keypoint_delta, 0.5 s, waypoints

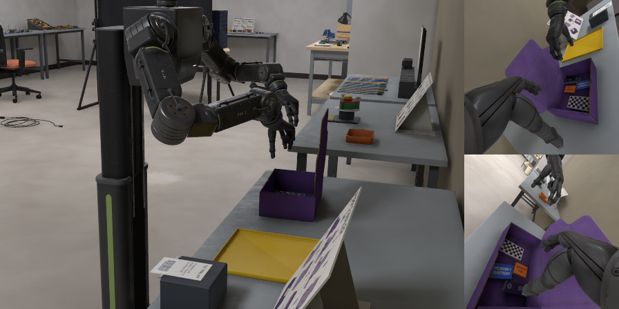R 155 442 1641, 13 99 5, 57 -11 82, 73, tips 13 -3 105, 20 82 106, 5 83 105, -9 34 56, -18 32 50. L 190 409 1876, 8 98 -16, -47 18 86, 81, tips 13 11 103, 20 -89 104, 5 -89 105, -8 -34 55, -18 -33 50. Base. Camera 1458, 1 27 96, 100 -2 0

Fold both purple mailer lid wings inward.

R444476399482506541541487487t500500500i500500500m500501501r500500500l500500499 L499500500501500500501500500t500500500i500500500m499500500r500500500l500500500 B500500500
